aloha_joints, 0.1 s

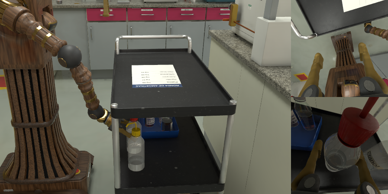R joints 65 26 34 66 -18 53 -22, 552 -319 599, 86 -10 -50, -12 -99 0, 92. L joints 150 -8 41 84 -16 -68 46, 430 -24 1104, 0 0 -100, 0 -100 0, 100. Torso joints 372. Camera 508 -1514 1324, 7 91 -41, 100 -7 0
[2.611, -0.141, 0.717, 1.460, -0.278, -1.190, 0.796, 1.00, 1.126, 0.451, 0.589, 1.158, -0.313, 0.927, -0.385, 0.92, 0.372]

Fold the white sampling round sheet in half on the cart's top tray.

[2.611, -0.141, 0.718, 1.460, -0.278, -1.190, 0.796, 1.00, 1.127, 0.451, 0.589, 1.157, -0.313, 0.926, -0.385, 0.92, 0.372]
